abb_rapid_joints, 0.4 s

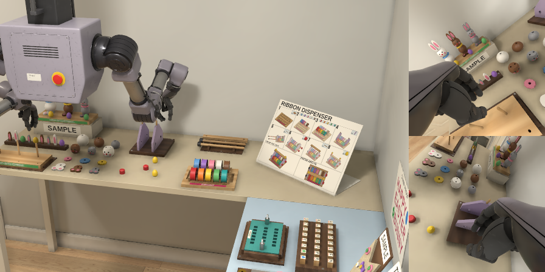R joints 31 1 82 26 -110 -62, 528 -228 977, -18 -21 -96, 27 93 -25, 24, tips 15 27 125, 22 66 125, 5 67 125, -11 40 66, -27 37 60. L joints -33 25 138 9 -67 20, 313 323 975, 0 0 -100, -100 0 0, 20, tips 15 -30 125, 22 -65 126, 5 -64 125, -11 -40 67, -27 -37 59. Torso joints 577. Base. Camera -1583 -865 1849, 90 19 -40, 21 -98 0
T_ROB_R: MoveAbsJ [30.8,1.2,82.2,25.8,-110.1,-61.7], vmax, fine, tool0;
T_ROB_R: g_MoveTo 24.1;
T_ROB_R: Set_thumb [15.2,27.3,124.5];
T_ROB_R: Set_index [22.2,66.3,125.2];
T_ROB_R: Set_middle [5.0,66.5,124.9];
T_ROB_R: Set_ring [-11.3,40.0,66.4];
T_ROB_R: Set_little [-27.0,37.4,59.6];
T_ROB_L: MoveAbsJ [-33.0,24.9,138.2,9.0,-66.7,20.0], vmax, fine, tool0;
T_ROB_L: g_MoveTo 20.0;
T_ROB_L: Set_thumb [15.2,-29.5,124.6];
T_ROB_L: Set_index [22.0,-64.6,125.6];
T_ROB_L: Set_middle [5.0,-64.4,125.2];
T_ROB_L: Set_ring [-11.3,-39.9,66.5];
T_ROB_L: Set_little [-27.0,-37.4,59.4];
Set_torso [577.4];
Set_base [0.0,0.0,0.0];

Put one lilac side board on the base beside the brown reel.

T_ROB_R: MoveAbsJ [35.3,0.9,73.9,36.6,-106.2,-74.1], vmax, fine, tool0;
T_ROB_R: g_MoveTo 24.3;
T_ROB_R: Set_thumb [15.2,27.2,124.6];
T_ROB_R: Set_index [22.1,66.4,125.2];
T_ROB_R: Set_middle [5.0,66.6,125.0];
T_ROB_R: Set_ring [-11.3,39.2,66.2];
T_ROB_R: Set_little [-27.0,37.4,59.1];
T_ROB_L: MoveAbsJ [-33.0,25.0,138.2,9.0,-66.7,20.0], vmax, fine, tool0;
T_ROB_L: g_MoveTo 20.2;
T_ROB_L: Set_thumb [15.3,-29.4,124.6];
T_ROB_L: Set_index [22.1,-64.0,125.8];
T_ROB_L: Set_middle [5.0,-64.0,125.4];
T_ROB_L: Set_ring [-11.3,-40.7,66.1];
T_ROB_L: Set_little [-26.7,-37.5,59.3];
Set_base [-0.1,-0.1,0.0];
